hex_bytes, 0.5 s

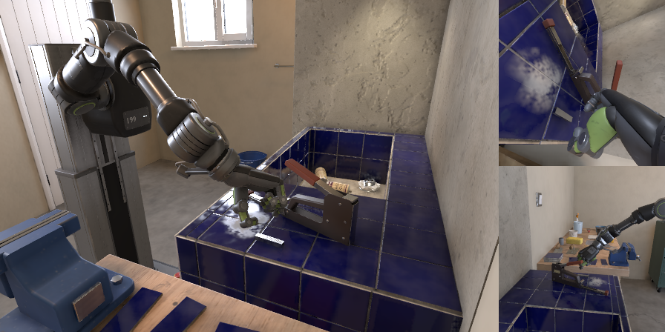R 26 311 505, 26 88 -40, 83 2 56, 23, tips 19 24 97, 20 77 97, 6 50 71, -12 46 64, -26 44 58. Camera 364, -1 36 93, 100 3 0

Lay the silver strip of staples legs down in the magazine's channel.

7CB8AC8515E88B04E6B388008008008008008008008008008008008007FF80080E
